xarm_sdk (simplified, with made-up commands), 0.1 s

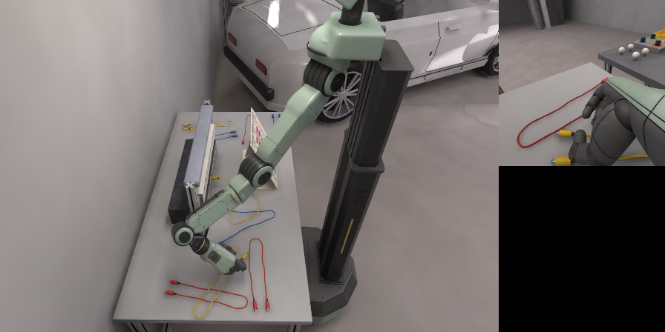R 357 379 861, -38 -46 -80, -71 70 -7, 12, tips 22 34 129, 23 79 130, 8 52 89, -13 49 80. Base. Camera 240 1040 1977, 7 -73 -68, -100 -9 -1
arm.set_servo_cartesian([356.8, 378.7, 861.4, -174.9, -36.2, -137.9])
arm.set_gripper_position(90)
arm.move_thumb(22.1, 34.2, 128.8)
arm.move_index(23.3, 78.9, 130.2)
arm.move_middle(8.2, 52.1, 89.0)
arm.move_ring(-13.0, 48.7, 79.6)
base.move(0.0, 0.0, 0.0)

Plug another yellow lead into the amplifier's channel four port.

arm.set_servo_cartesian([354.8, 369.9, 854.6, -178.6, -37.4, -140.3])
arm.set_gripper_position(89)
arm.move_thumb(22.2, 34.1, 128.8)
arm.move_index(23.3, 79.0, 130.2)
arm.move_middle(8.2, 52.6, 88.8)
arm.move_ring(-12.9, 49.0, 80.1)
